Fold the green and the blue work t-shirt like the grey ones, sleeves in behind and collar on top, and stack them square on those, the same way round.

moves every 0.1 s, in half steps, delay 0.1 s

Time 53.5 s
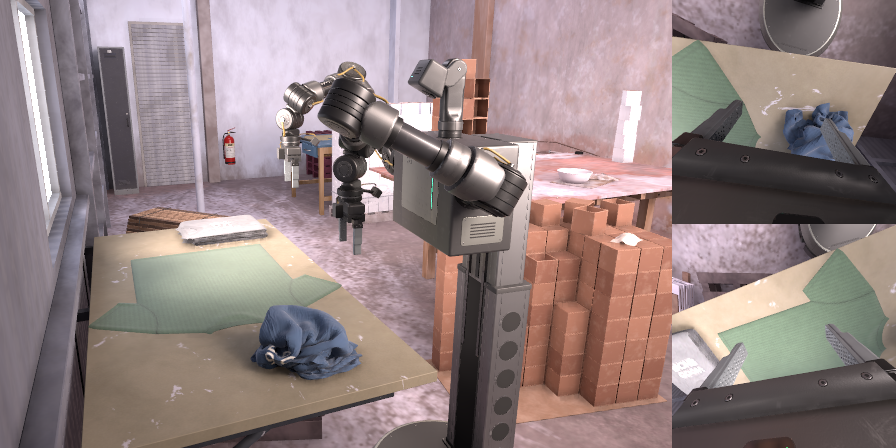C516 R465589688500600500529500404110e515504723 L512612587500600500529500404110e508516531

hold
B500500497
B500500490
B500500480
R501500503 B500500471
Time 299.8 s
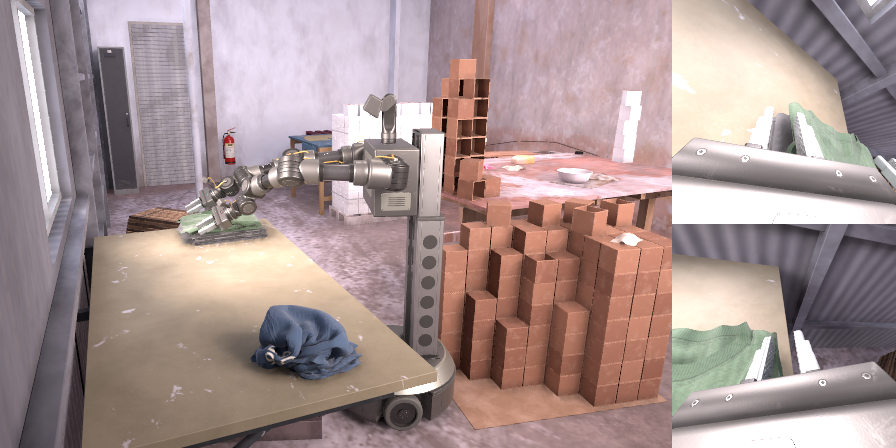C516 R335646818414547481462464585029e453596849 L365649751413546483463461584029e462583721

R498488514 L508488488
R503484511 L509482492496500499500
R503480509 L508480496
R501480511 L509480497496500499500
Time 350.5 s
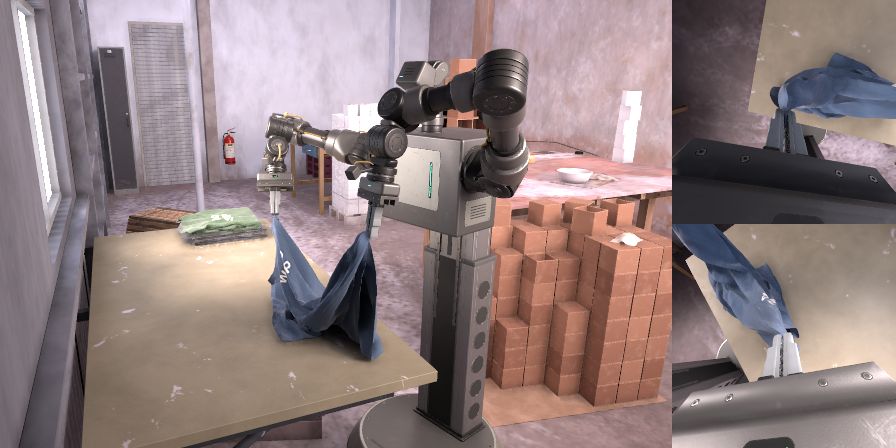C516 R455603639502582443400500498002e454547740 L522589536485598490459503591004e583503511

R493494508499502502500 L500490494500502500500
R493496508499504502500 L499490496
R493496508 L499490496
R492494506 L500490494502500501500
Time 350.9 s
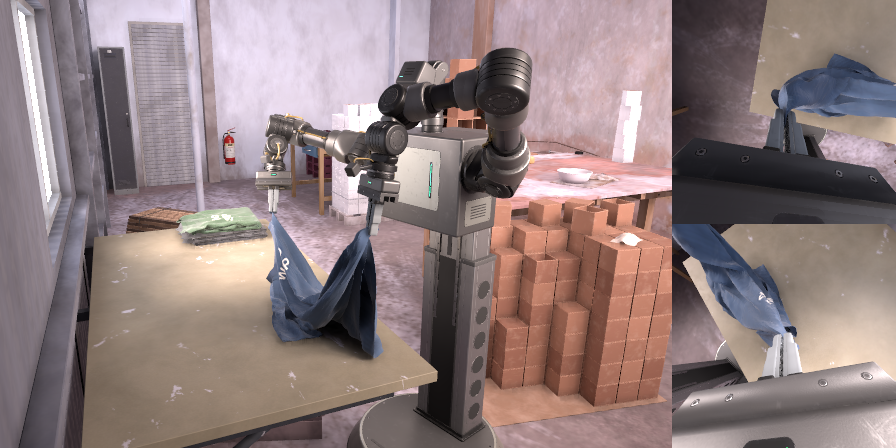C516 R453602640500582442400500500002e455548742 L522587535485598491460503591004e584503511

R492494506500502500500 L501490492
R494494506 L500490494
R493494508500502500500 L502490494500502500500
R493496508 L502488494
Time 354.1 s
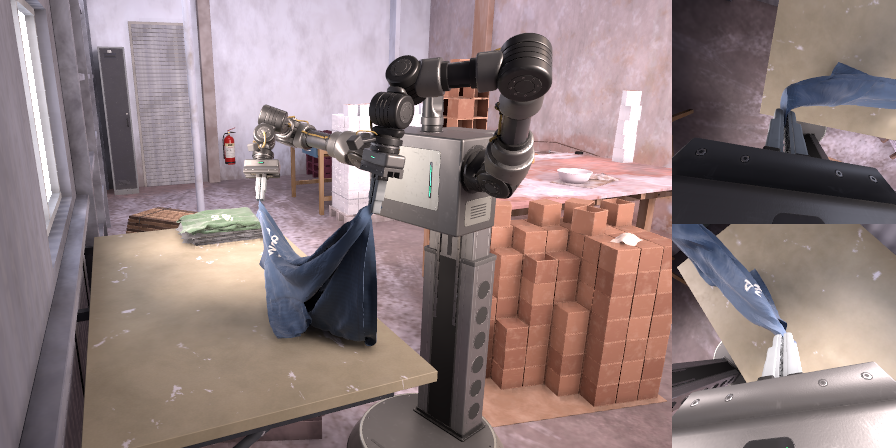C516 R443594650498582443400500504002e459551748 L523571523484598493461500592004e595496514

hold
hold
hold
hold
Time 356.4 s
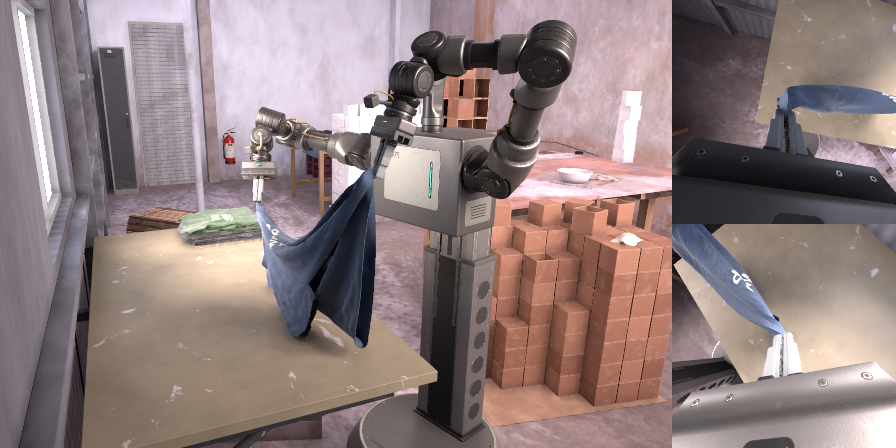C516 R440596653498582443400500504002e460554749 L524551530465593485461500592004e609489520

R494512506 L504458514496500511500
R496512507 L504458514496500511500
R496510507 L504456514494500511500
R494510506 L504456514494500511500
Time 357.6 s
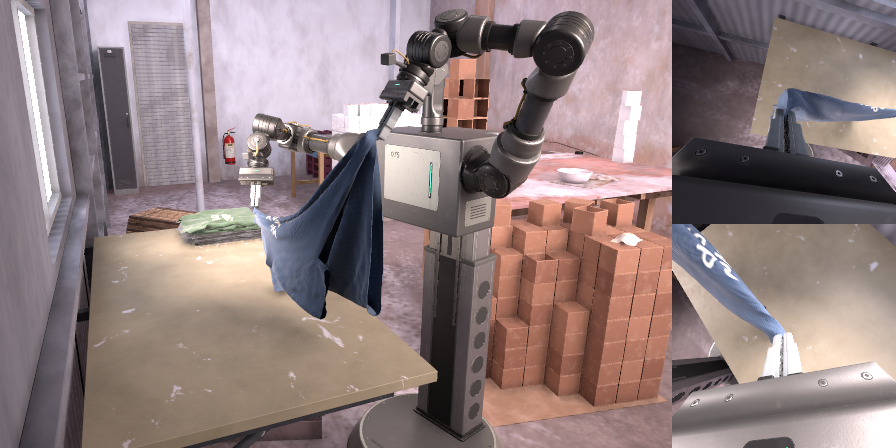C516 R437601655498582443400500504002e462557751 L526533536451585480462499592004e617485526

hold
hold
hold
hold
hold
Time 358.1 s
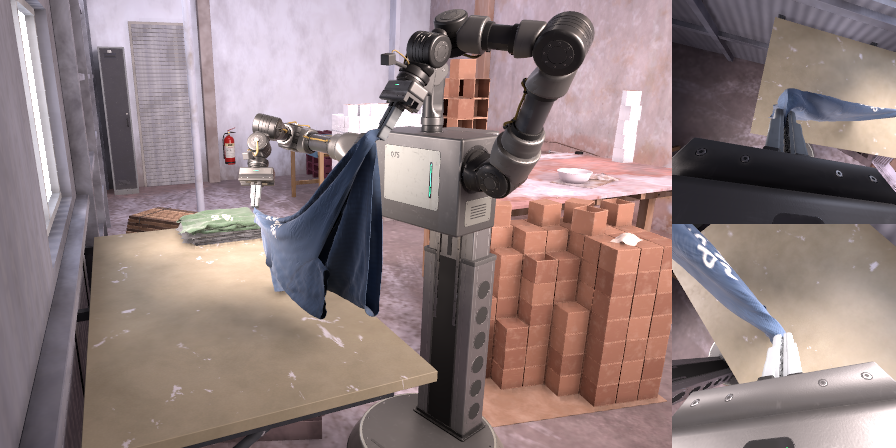C516 R437601656498582443400500504002e462557751 L526533536451585480462499592004e617485526

hold
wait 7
R499502502 L500520500
R499504504 L500540500
R499506504 L501548498499500502500
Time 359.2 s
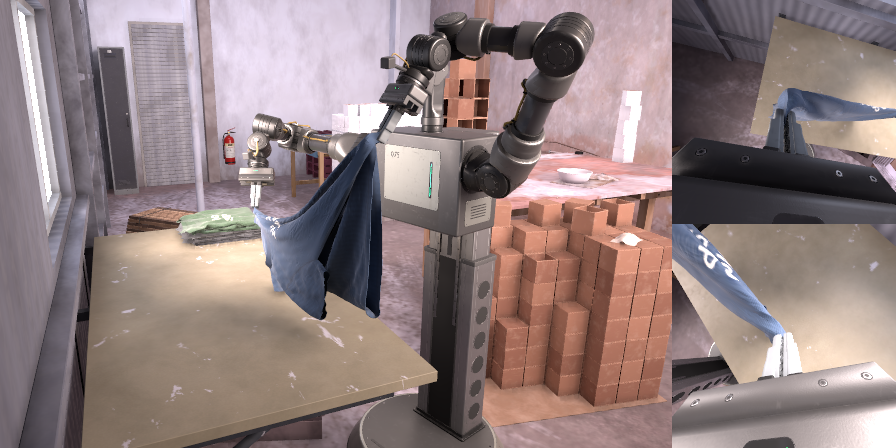C516 R437602656498582443400500504002e462557751 L526537536451585480461500592004e616486524

R499506502 L501546498
R499504502 L502548501
R499504504 L500548500498500499500
R499506504 L495546496
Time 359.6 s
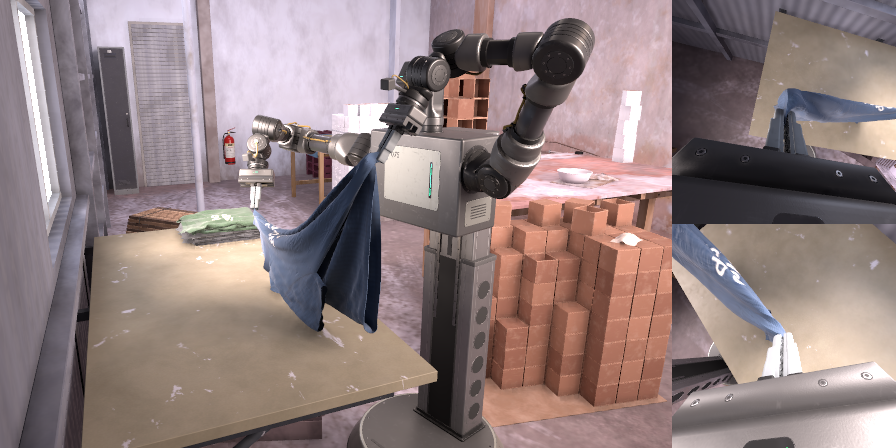C516 R437603656498582443400500504002e462558752 L526548536451585479462500592004e614489520

R499506504 L490544492e485510487
R499506504 L489544490e484512486
R499506504 L489544490e480514485
R499504502 L489544490e478516482
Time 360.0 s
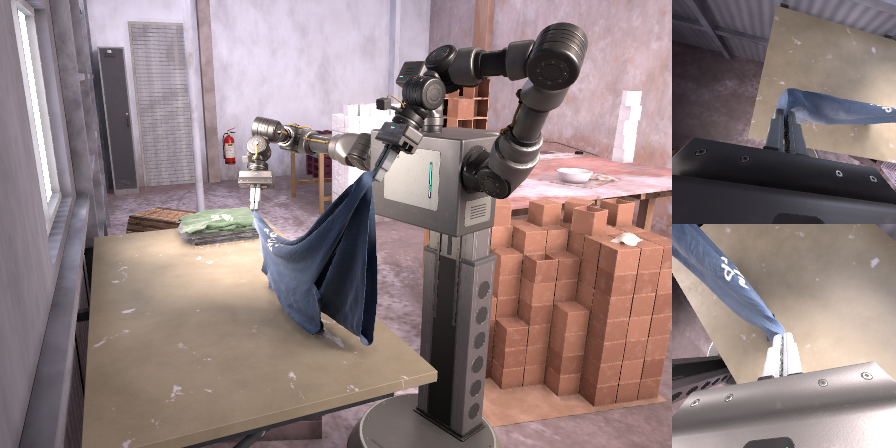C516 R437605657498582443400500504002e463559752 L523558534451585479462501592004e610492517

R499504502 L487544489e476516484
R499506502 L475542486499500502500
R499506504 L464540482499500504500
R499504504 L460538481499500504500
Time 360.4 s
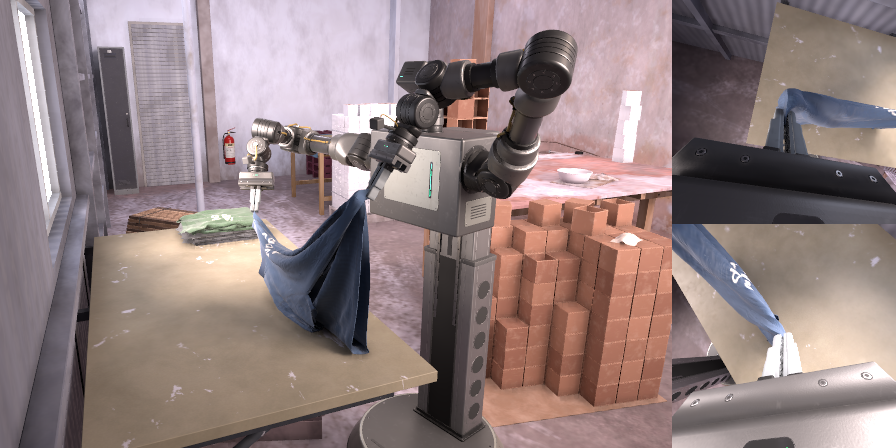C516 R437606658498582443400500504002e463559753 L518567531450584479462500592004e603496513

R499504502 L460538481499500504500
R499504502 L460538481499500504500
R499504502 L460540481499500504500
R499504502 L460538481498500506500
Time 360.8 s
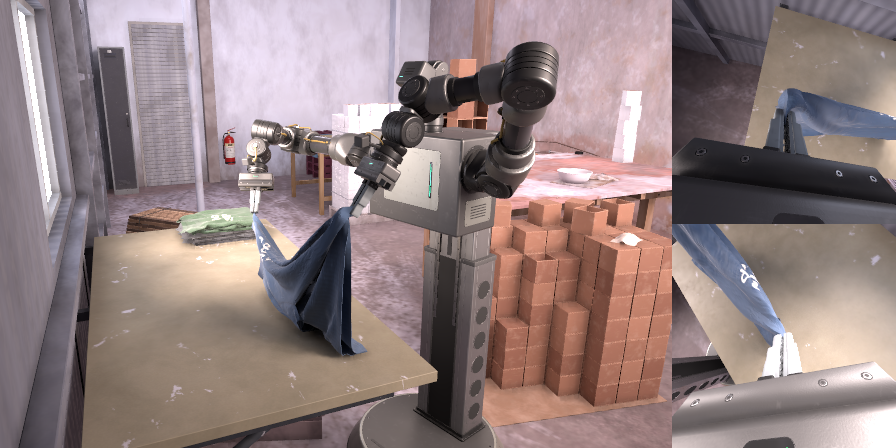C516 R436607658498582443400500504002e464560753 L509576526449583478462500592004e594502509

R499504504 L461538479e465524491
L462538481499500504500
R501502503 L461536483
R499502502 L463536486499500504500
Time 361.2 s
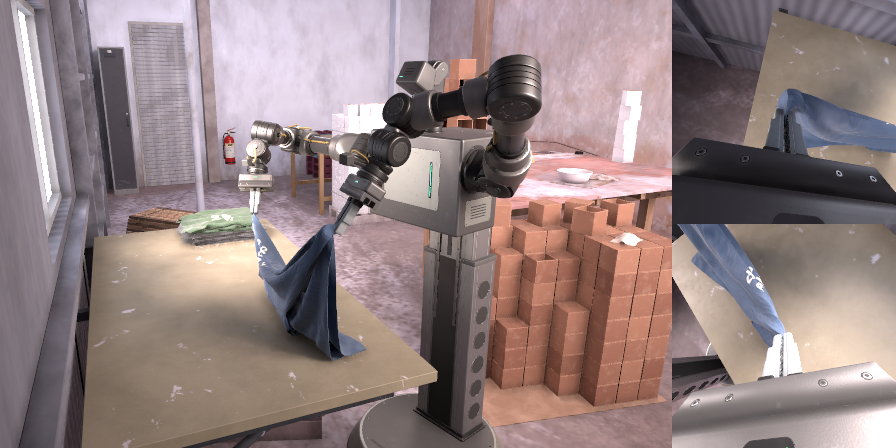C516 R436607659498582443400500504002e464560753 L500585522447582478462500592004e586508507

R499502502 L463536484
R500502500 L461538483
R500502500 L465534486499500504500
L480520491
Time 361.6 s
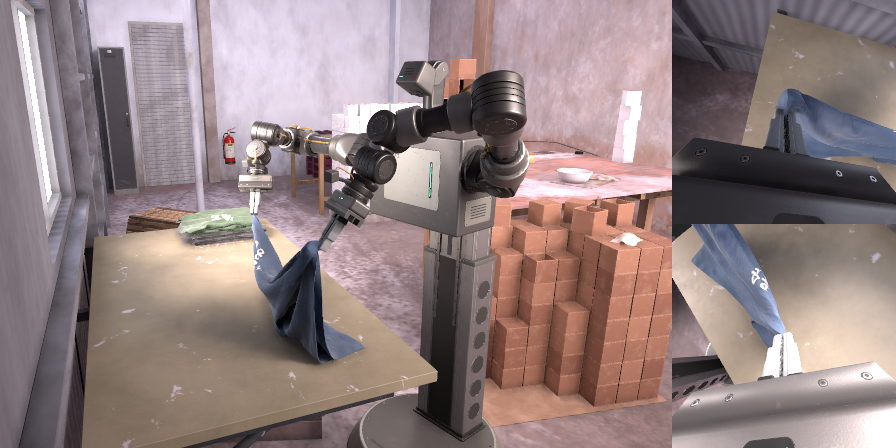C516 R436608659498582443400500504002e464560753 L492593519445580477461500592004e579515505

hold
L502500501500500500500
hold
L498502499
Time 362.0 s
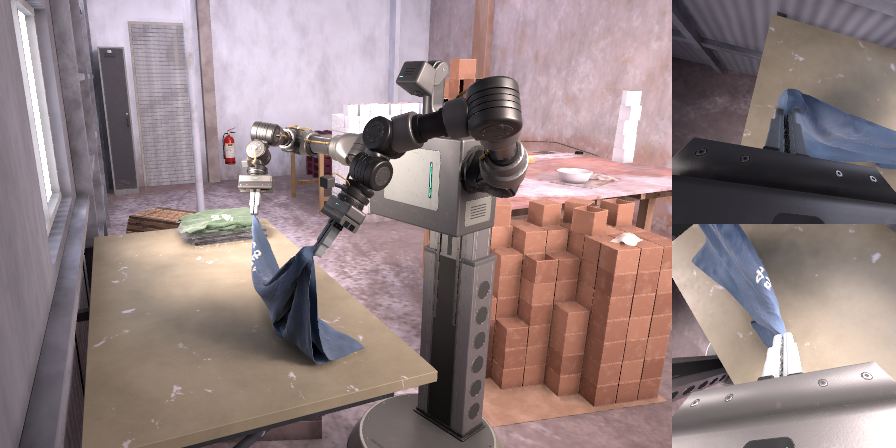C516 R436608659498582443400500504002e464560753 L491594518445580477461500592004e578515505

R499502502 L484514492
L468530487499500502500
R499504502 L461538485
L461538483499500504500e470528501
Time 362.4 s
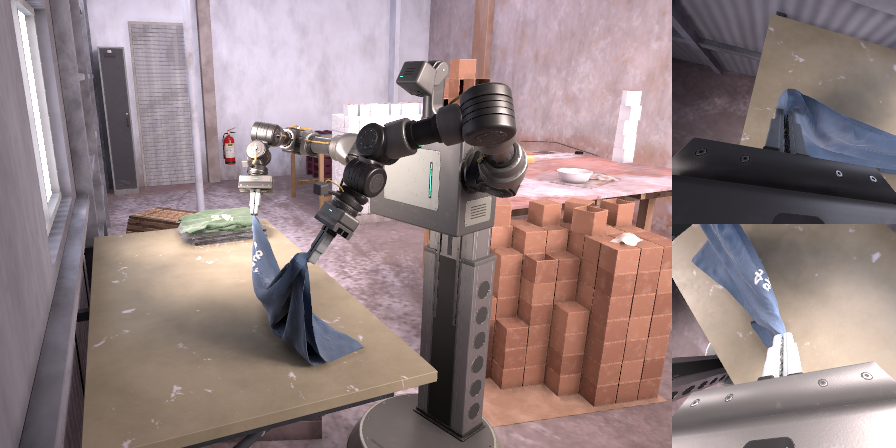C516 R436609659498582443400500504002e464561754 L485599516445580477461500592004e573520504

R499502502 L461536483
R499502502 L463536484499500504500
L463538484
L463542486499500504500
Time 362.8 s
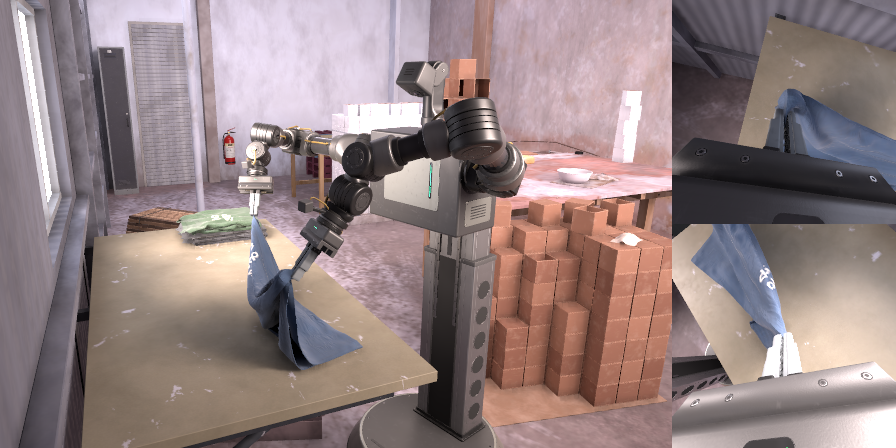C516 R436609660498582443400500504002e464561754 L477608512443579476461500592004e567527504

R500500500 L461542485499500504500
R502502501 L463540484497500503500
R501502503 L463538484499500504500
L463540486499500504500
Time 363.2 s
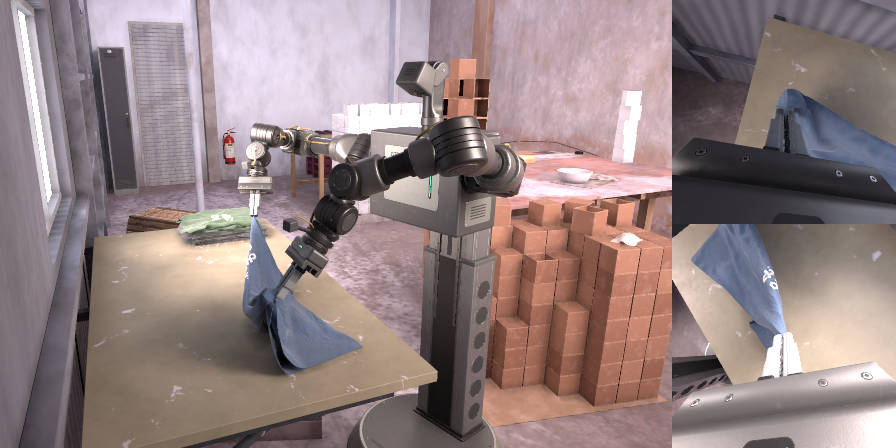C516 R436610660498582443400500504002e465561754 L468617509441577475461500592004e561535505

R500500500 L463542484499500504500
L463542484499500504500
R500502500 L463540484499500504500
L463540486499500504500e470534513
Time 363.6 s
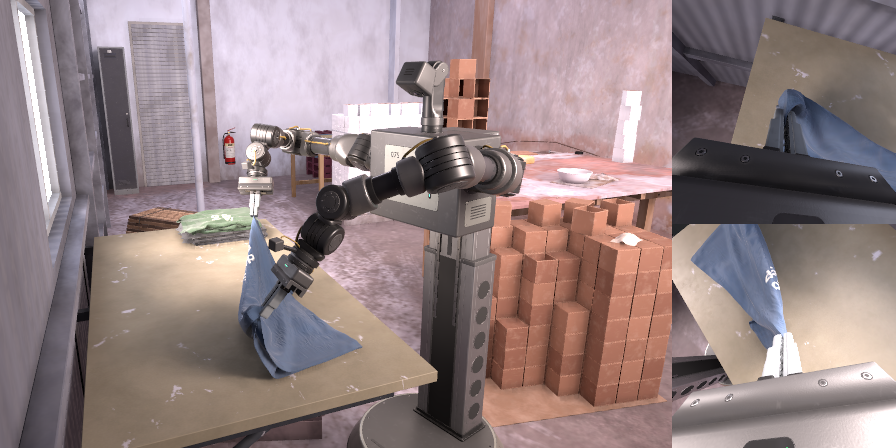C516 R436610660498582443400500504002e465561754 L460626505440576475461500592004e555544506

L463540486499500504500
R499500502 L461540485499500504500
R499502502 L461540483499500504500
R499502502 L459538482497500503500
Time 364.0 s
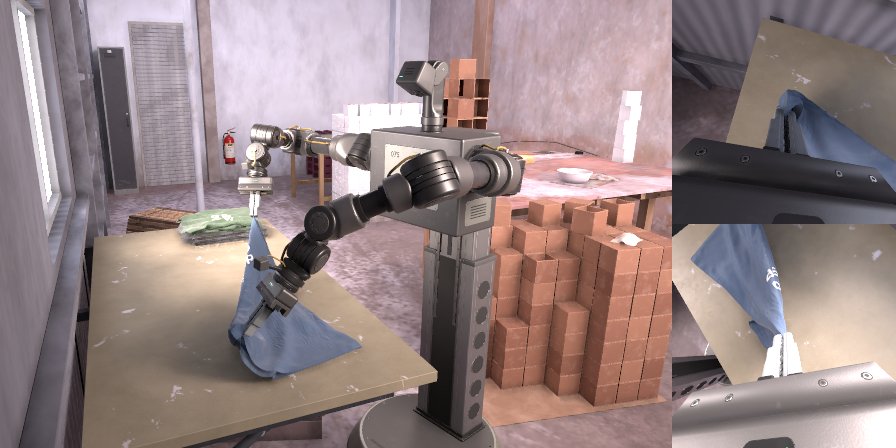C516 R435610660498582443400500504002e465561754 L451635502438574474461500592004e548553510

L459538482497500503500
R501502503 L459538482498500506500
L459538484
R500502500 L459538482499500504500e471562530
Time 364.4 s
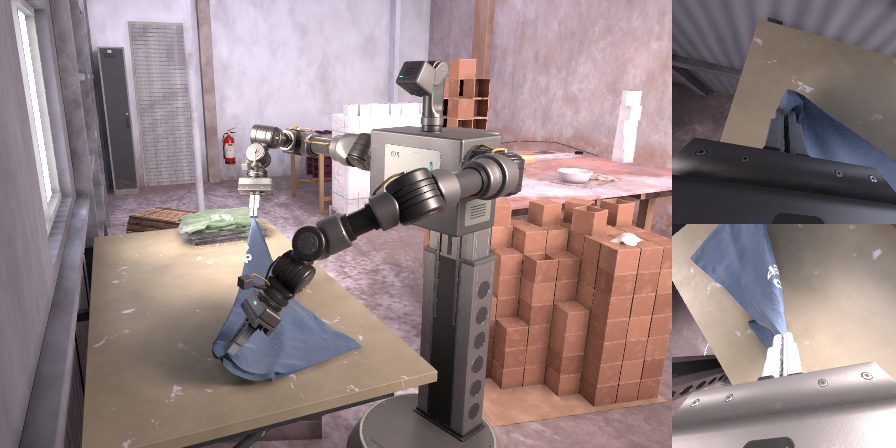C516 R436611660498582443400500504002e465562754 L442644498436572473462500592004e542563516

R499502502 L458540482499500504500
L461538483499500504500
L476520490
hold
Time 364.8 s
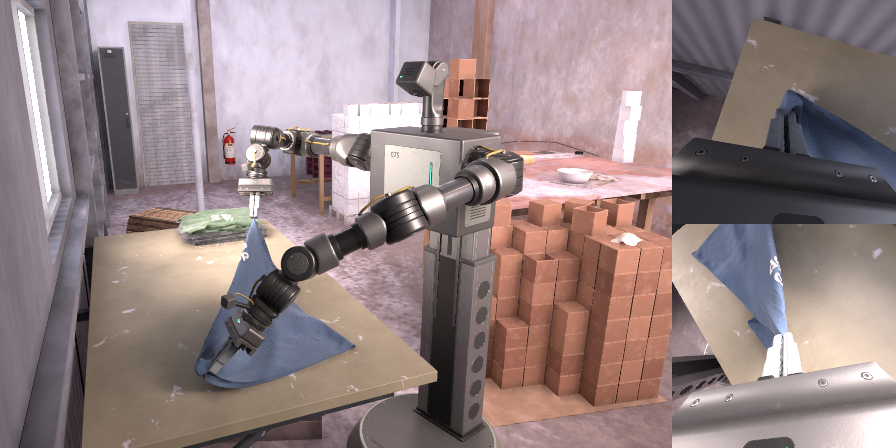C516 R435611660498582443400500504002e465562754 L434651495435571473462500592004e536575524

L503498499499498502500
hold
hold
L498500499
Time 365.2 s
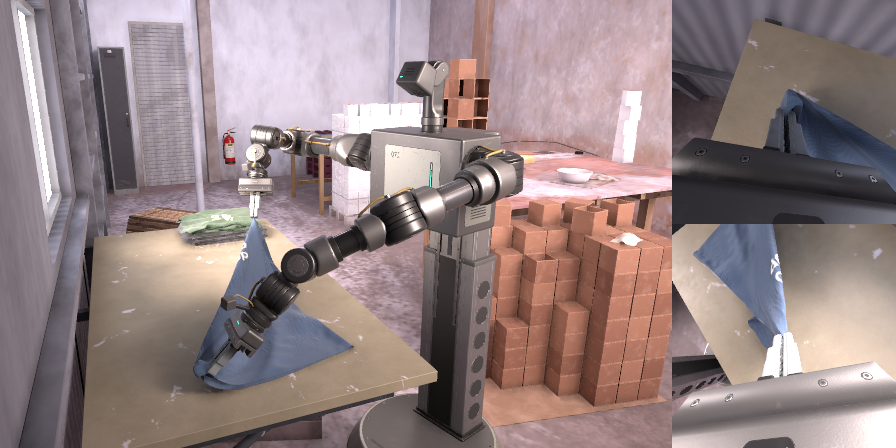C516 R435611660498582443400500504002e465562754 L435651494435570472461500592004e536575523

hold
hold
hold
hold
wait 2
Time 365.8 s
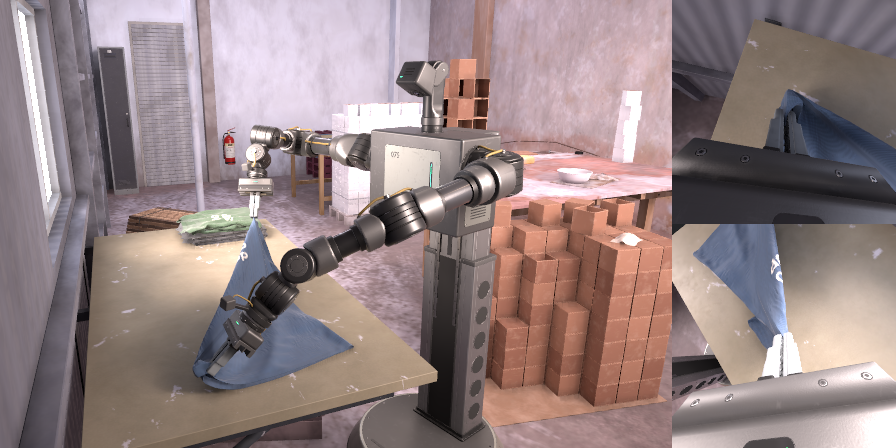C516 R435611660498582443400500504002e465562754 L435651494435570472461500592004e536575524

R504506487 L497524503
R511510474 L494544506501500498516
R511510472 L492538506
R509508478 L493516502498500499538
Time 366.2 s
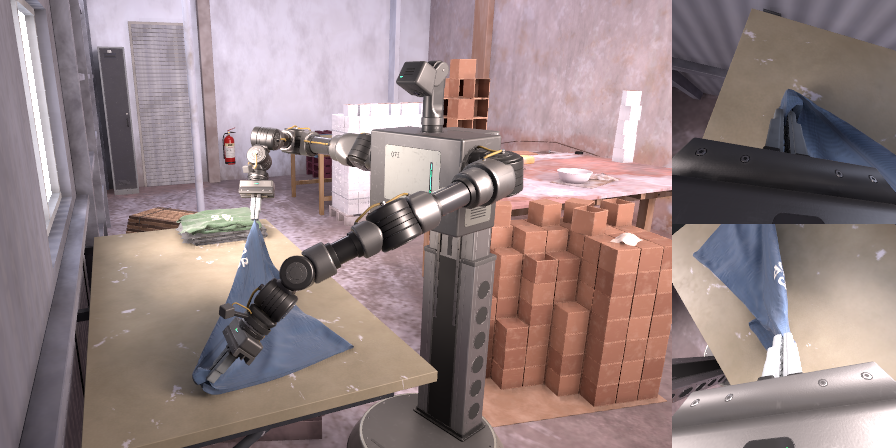C516 R437613656498582443400500504002e463560752 L433658495435571473461500592018e534581529

R508504484 L497502501
R508502488 L501494503500500500500
L508480501503500499500
R501500498 L515466499501500496500
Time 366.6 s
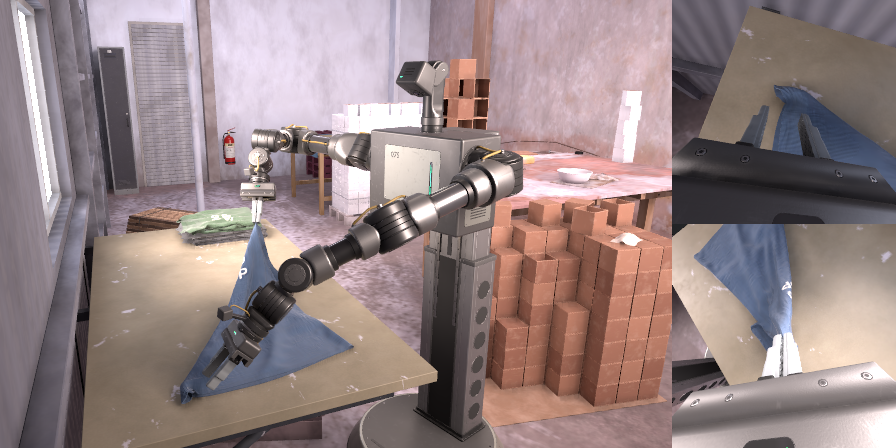C516 R438614653498582443400500504002e461559751 L434657496436572473461500592042e534580528

L518456497502500494500
L519458500503502492500
L523464506503512491500
L530472512503522491500
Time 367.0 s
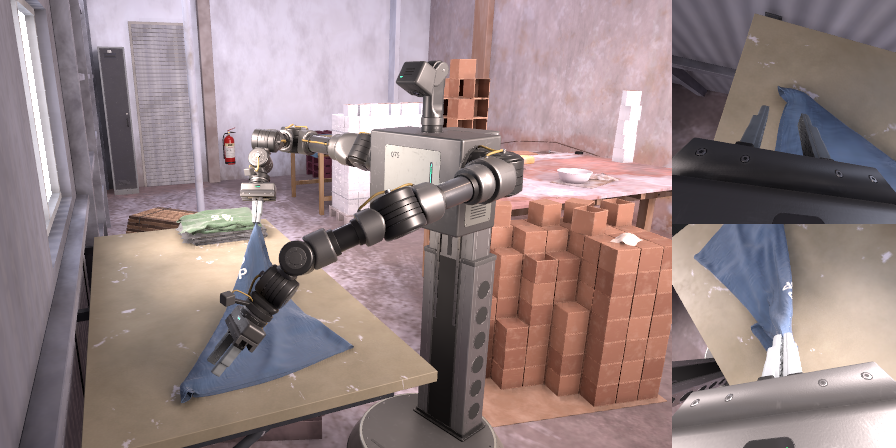C516 R438614653498582443400500504002e461559751 L438648496439575476465501594042e537570521

L534474511503526491500
L535472514501528490500
L534472513501528492500
L533472515501528492500
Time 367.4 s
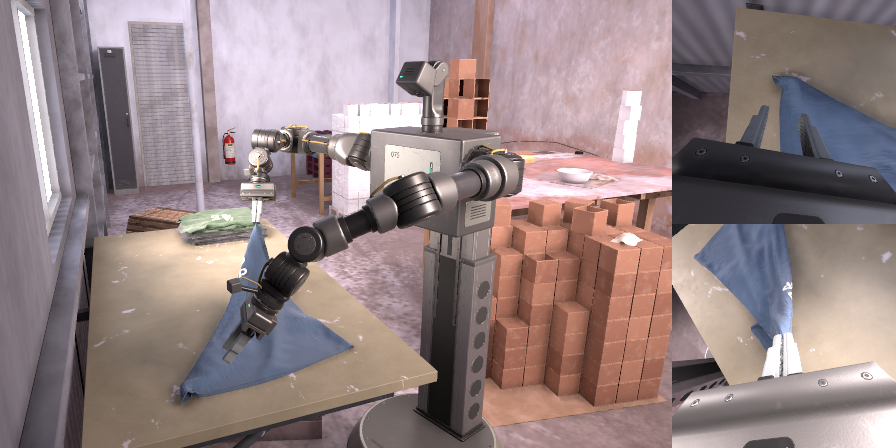C516 R438614653498582443400500504002e461559751 L445642499440579489484502599042e544561514

L533472515501528490500
R500500500 L534472513503528491500
L535474514503528491500
L538476513501528490500
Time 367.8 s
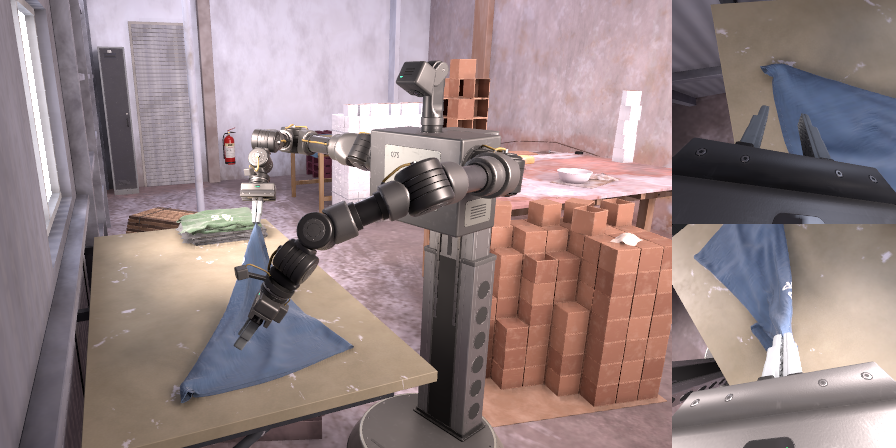C516 R438614653498582443400500504002e461559751 L453636502445583502506501600042e549553509

L535484516499526491500e516480489
L534494519499526491500e516490489
L535500522498528493500e513486492
L536500518498528493500e513480494
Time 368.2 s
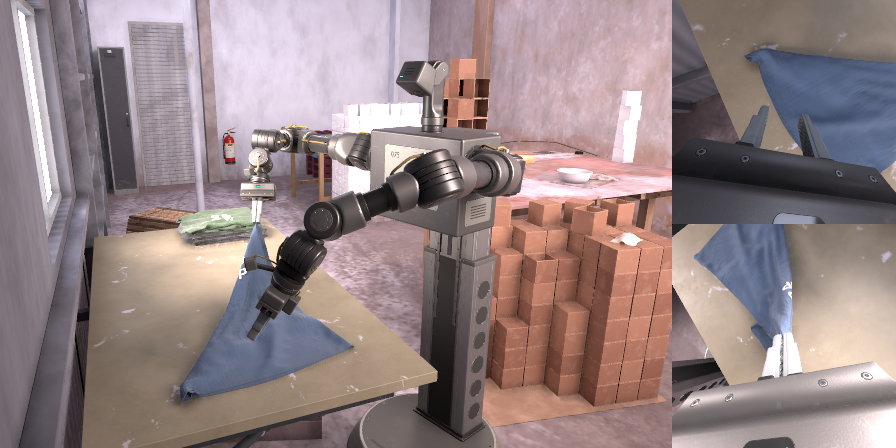C516 R438614653498582443400500504002e461559751 L460634506452587512526501596042e552549507

L538500519498528493500e510482495
L537500521498528493500e511492493
L535500520498528493500e511496493
L535498520498526493500e508490496
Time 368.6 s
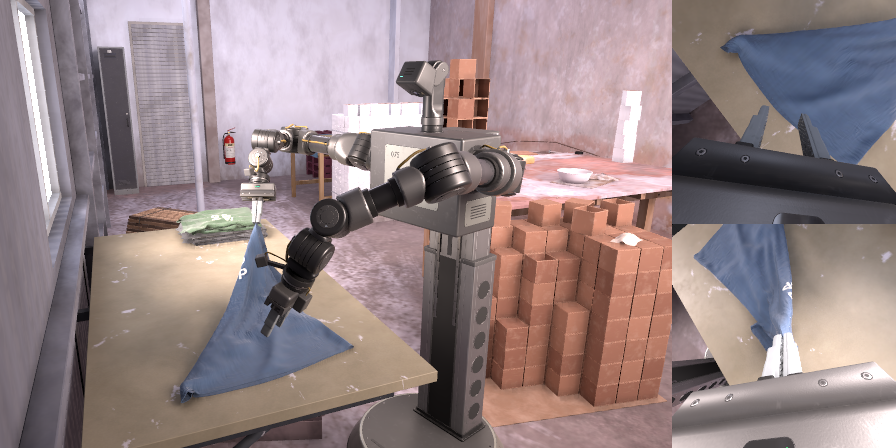C516 R438614653498582443400500504002e461559751 L468634511460589520546501589042e555546505

L536500518496526492500e507486498
L537502521496528492500
L542510525496530492500
L543518529497530495500e511504491
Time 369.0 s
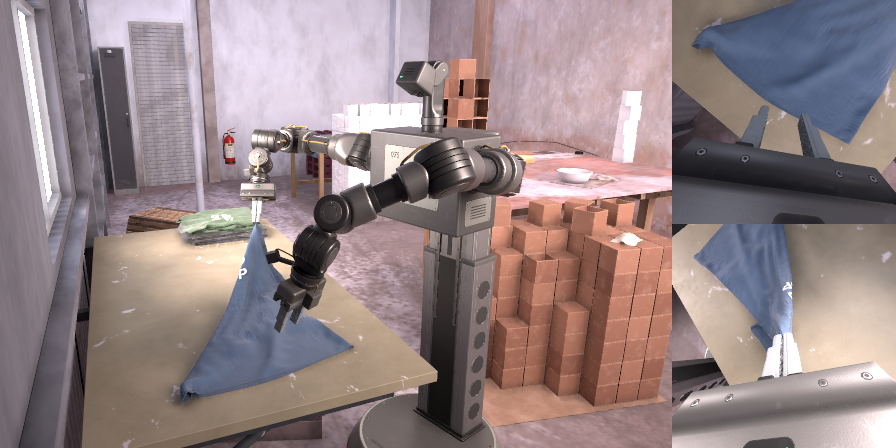C516 R438614653498582443400500504002e461559751 L477635515469592525564501577042e557543505

L544522531497530497500e512510489
L545522530495530496500e506502496
L547522530496530494500e506504496
L543520529496528494500e506510494
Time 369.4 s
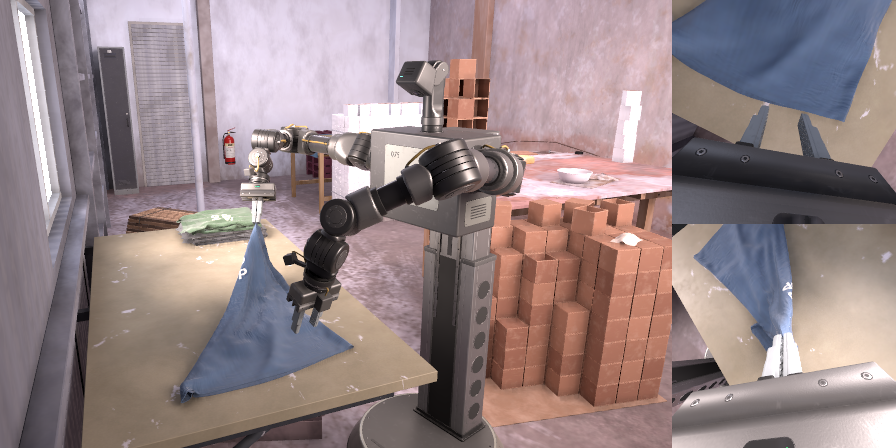C516 R438614653498582443400500504002e461559751 L486640522478593528580501560042e559545503

L525512519497518497500
hold
hold
hold
L500500500
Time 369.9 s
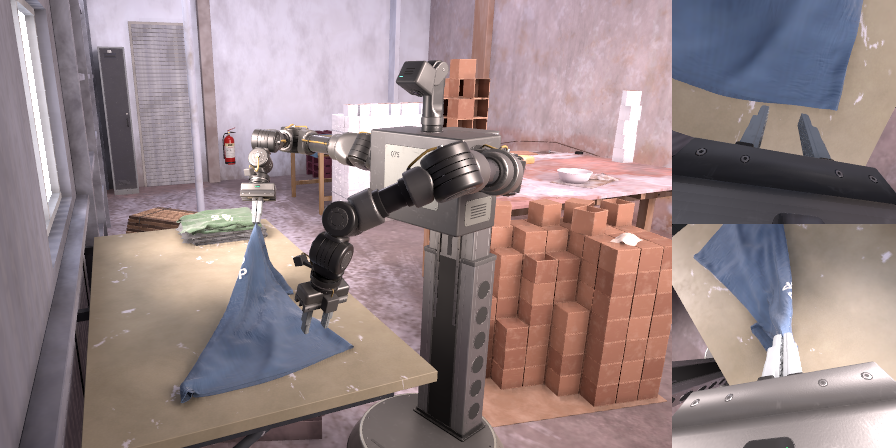C516 R438614653498582443400500504002e461559751 L490641524482594528584500554042e559546503

L499502502
L497516509502496501500
L496530518504492501500
L498534520504492501500
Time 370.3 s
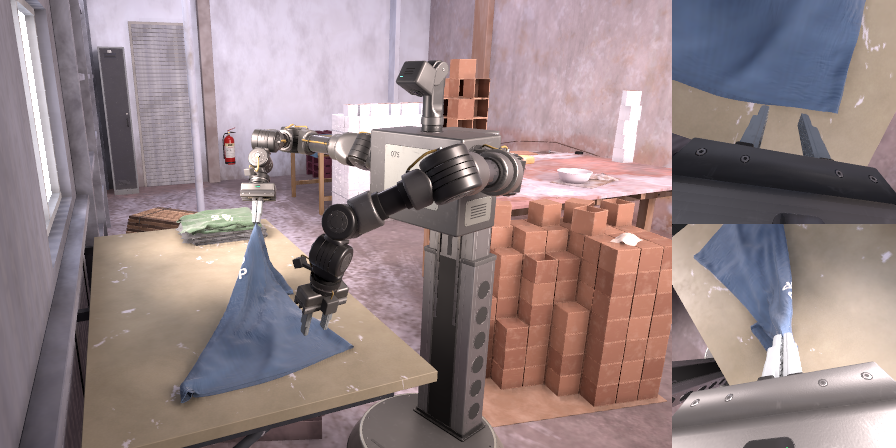C516 R438614653498582443400500504002e461559751 L489645527480594529583500556042e559549503

L496534520503492503497
L495534522503492503497
L497536522502492501500
L496534518502496501500
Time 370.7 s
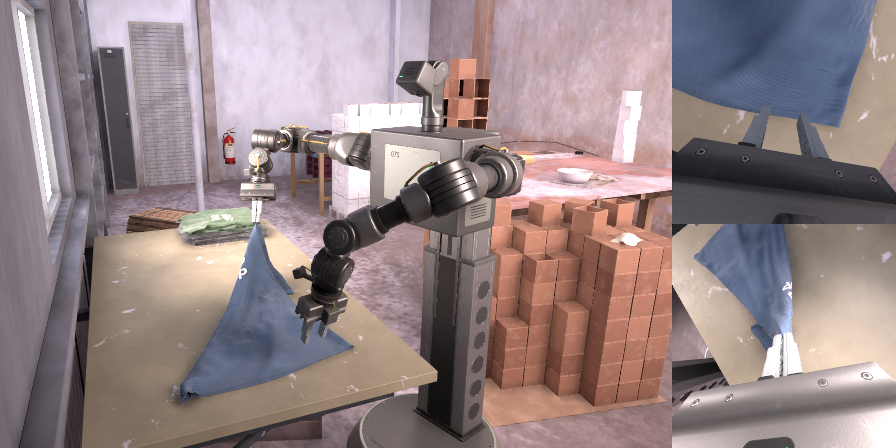C516 R438614653498582443400500504002e461559751 L488652531478593530579500561039e558555503

L496532511
L497534509
L497534509
L500534506
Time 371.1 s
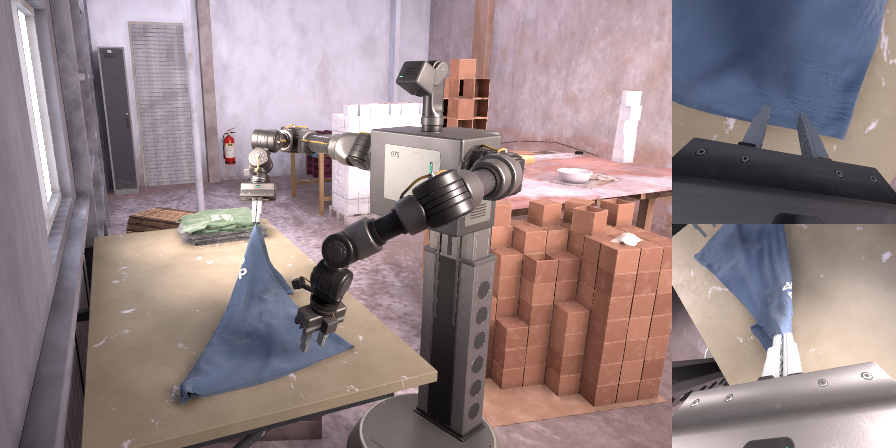C516 R438614653498582443400500504002e461559751 L487660534477593530579499561039e556561504

L500528500
L500518500
hold
hold
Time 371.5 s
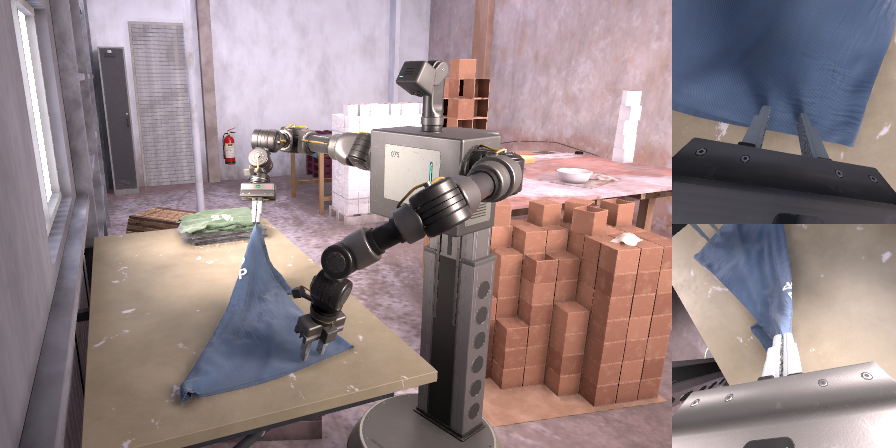C516 R438614653498582443400500504002e461559751 L487664534477593530579500561039e555564504

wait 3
L501502498
L502504501
L502506501
L500506500
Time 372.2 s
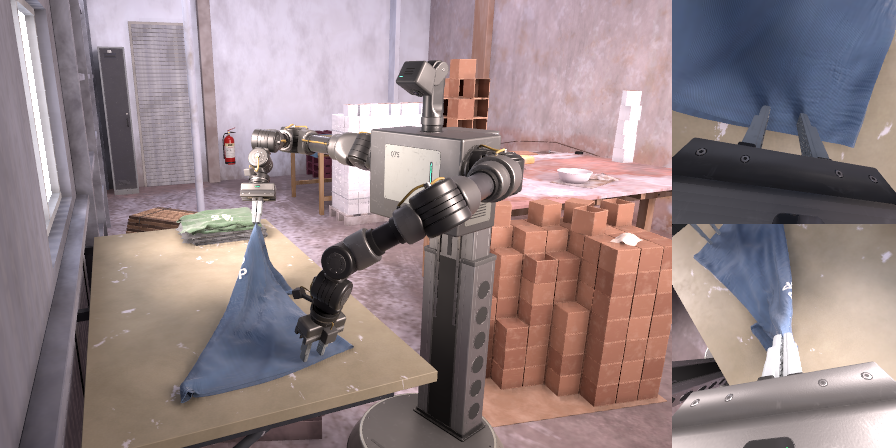C516 R438614653498582443400500504002e461559751 L487665534477593530579500561039e555564504

L500508500
hold
hold
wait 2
L500508500500500500497
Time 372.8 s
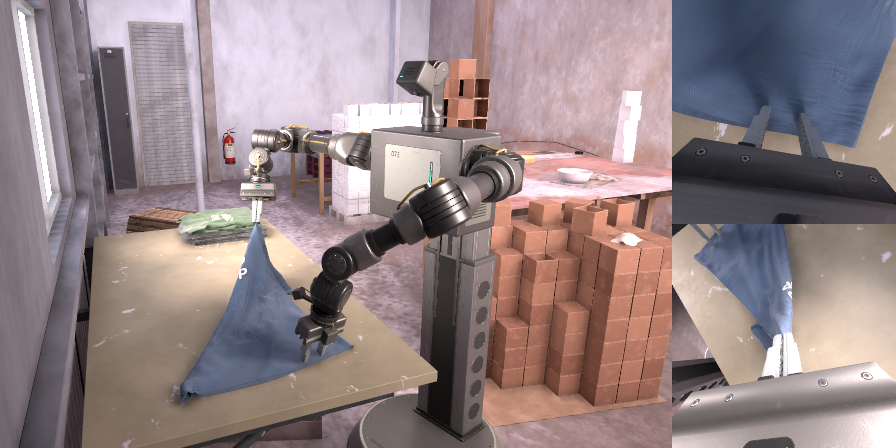C516 R438614653498582443400500504002e461559751 L487665534477593530579500561039e555565504

hold
L500506500500500500497
hold
L500506500500500500497
hold
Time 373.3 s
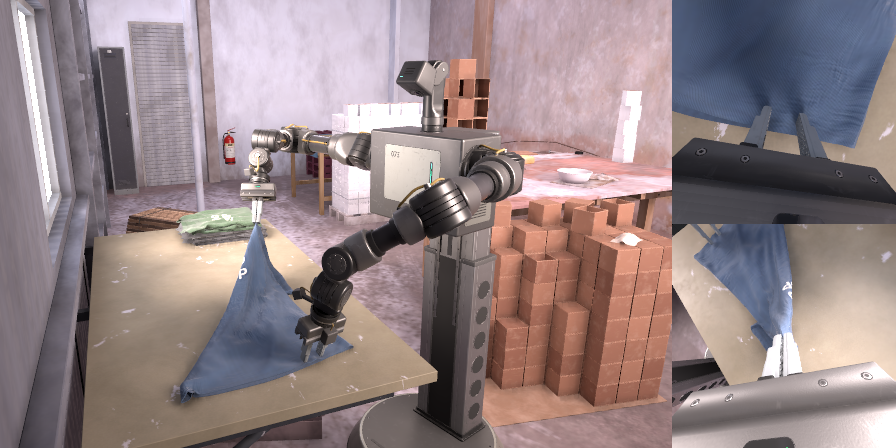C516 R438614653498582443400500504002e461559751 L487665534477593530579500561036e555565504

hold
hold
L502508501501500498497
hold
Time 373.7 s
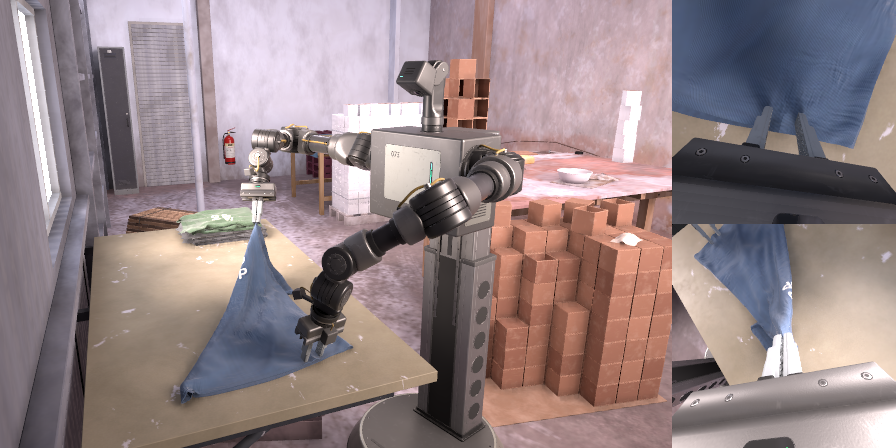C516 R438614653498582443400500504002e461559751 L487665534477592530579500561031e555565504

L502506501500500500496
hold
L500506500500500500495
hold
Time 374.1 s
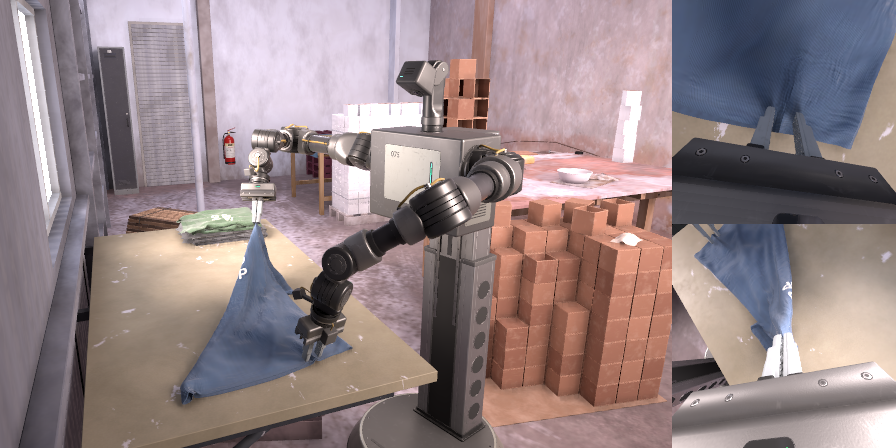C516 R438614653498582443400500504002e461559751 L487665534477592530579500561022e555565504

L502508501499500497496
hold
L500506500500500500495
hold
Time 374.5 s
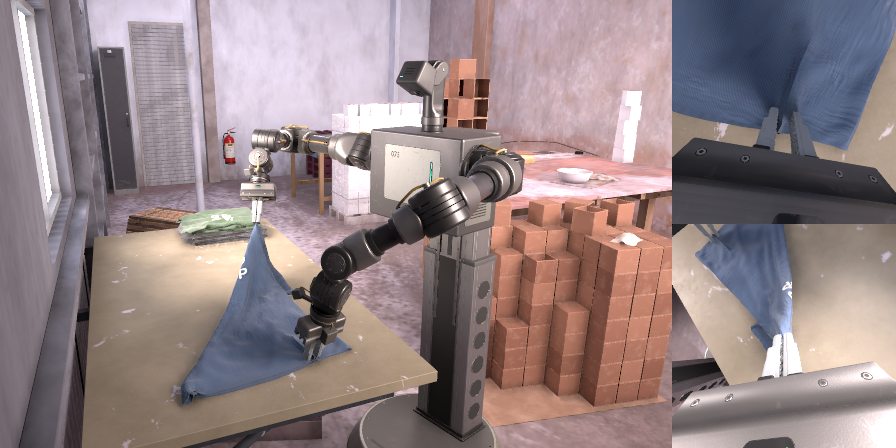C516 R438614654498582443400500504002e461559751 L487665534477593530579500561014e555565505

L502506501500498500496
hold
L502508501501500498497
hold
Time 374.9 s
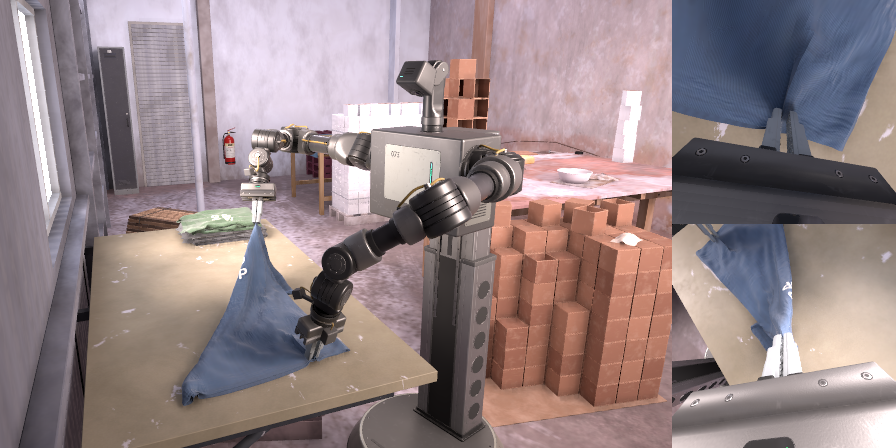C516 R438614653498582443400500504002e461559751 L487665534477593530579500562004e555565505

L502506501
L499506502500500500500
hold
L502508501
hold
L502506501
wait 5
L502508501
hold
hold
L502506501
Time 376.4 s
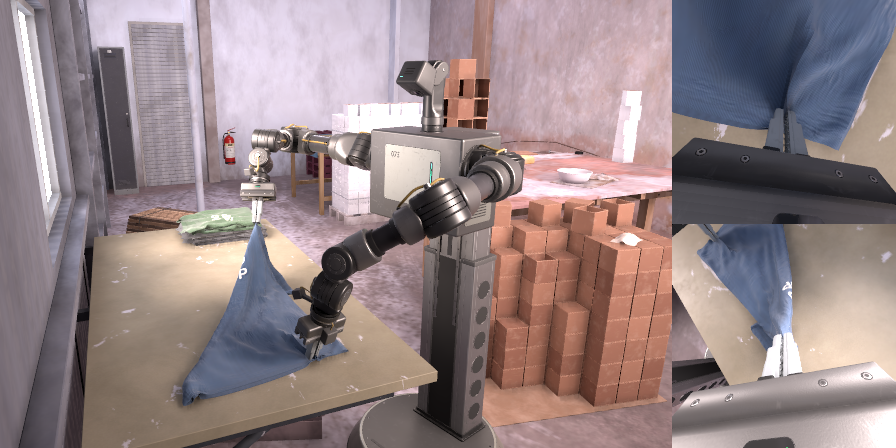C516 R438614653498582443400500504002e461559751 L487665534477593530579500562004e555565504

hold
hold
L502508501
hold
L502506501
hold
hold
hold
hold
hold
L502508501
hold
hold
L502506501
hold
hold
hold
hold
hold
L502508501
hold
hold
L502506501
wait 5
L502508501
hold
L502506501
hold
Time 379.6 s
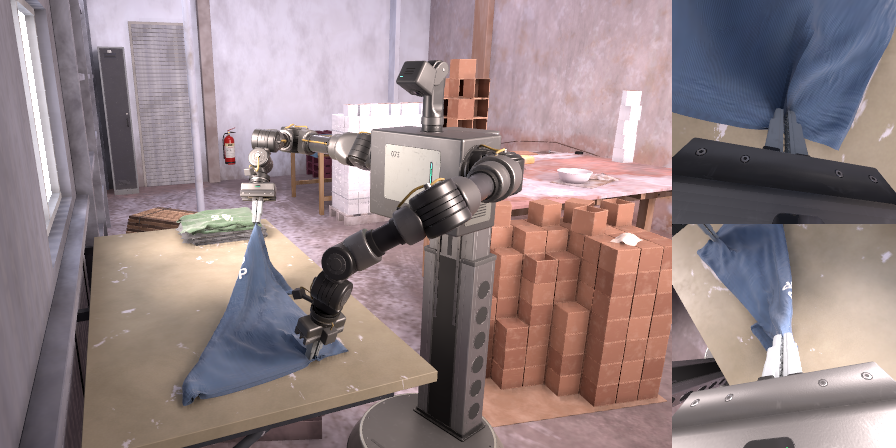C516 R438614653498582443400500504002e461559751 L487665534477593530579500562004e555565504

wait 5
L502508501
hold
hold
hold
L502506501
hold
L502504501
L502500501
R500494500 L506482494
R501490498 L513460487
R501488498 L513448485498500499495
